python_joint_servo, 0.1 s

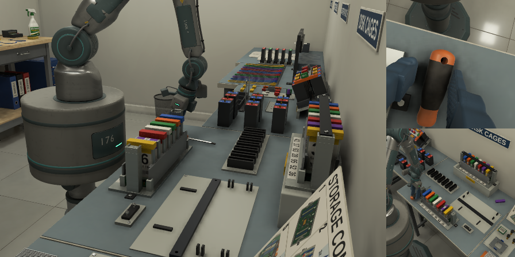R joints -33 38 131 13 29 7, 281 197 877, -31 -7 -95, -24 97 0, 44. Torso joints 251. Base. Camera 1017 -831 1343, -50 79 -34, 84 54 2
arm.servo_j([-0.583, 0.659, 2.294, 0.225, 0.500, 0.131])
arm.gripper.move(0.044)
torso.move(0.251)
base.move(0.000, 0.000, 0.000)

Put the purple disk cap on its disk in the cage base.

arm.servo_j([-0.586, 0.562, 2.307, 0.199, 0.580, 0.165])
